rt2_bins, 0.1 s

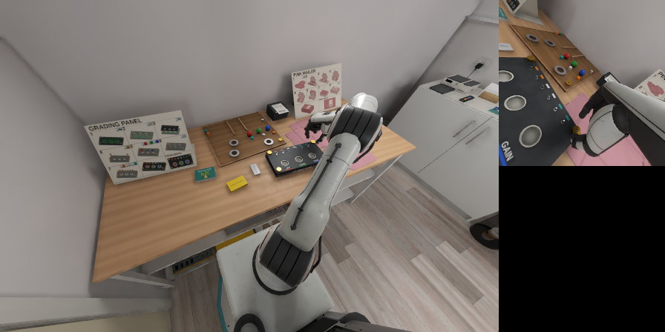R 539 -508 76, 0 1 -100, 93 37 0, 24, tips 21 35 177, 22 98 178, 9 61 105, -14 57 94, -30 55 84. Base. Camera 11 123 732, 58 -25 -78, -40 -92 0

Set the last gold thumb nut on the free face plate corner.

0 134 135 134 129 127 117 212 128 128 128 128 128 128 128 128 128 128 128 128 128 128 128 128 128 128
